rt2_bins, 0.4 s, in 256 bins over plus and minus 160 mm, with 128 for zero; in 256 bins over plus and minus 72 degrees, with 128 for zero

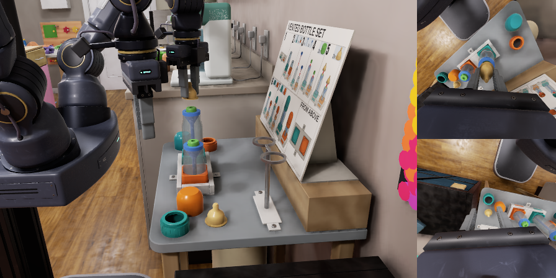R 326 -283 233, 0 0 -100, -34 94 0, 46. L 392 26 222, -1 0 -100, 64 77 0, 29. Base. Camera 440 -873 432, 0 93 -36, 100 -1 -3

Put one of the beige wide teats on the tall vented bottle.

0 128 128 128 128 128 128 148 128 128 127 128 128 128 193 128 128 128
